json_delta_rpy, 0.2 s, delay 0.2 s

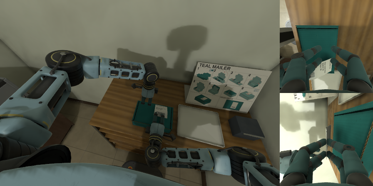R 405 -25 994, 96 -1 -26, -26 0 -96, 0, tips 19 -5 130, 19 6 130, -19 5 130, -19 -6 130. L 477 55 1013, 0 0 -100, 100 -1 0, 22, tips 18 19 131, 19 -19 131, -19 -19 131, -19 19 131. Base. Camera 127 18 1545, 59 14 -79, 23 -97 0

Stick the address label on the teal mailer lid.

{"right": {"position": {"x": -2.0, "y": 1.3, "z": -14.1}, "rotation": {"roll": 0.0, "pitch": 7.3, "yaw": 0.1}}}
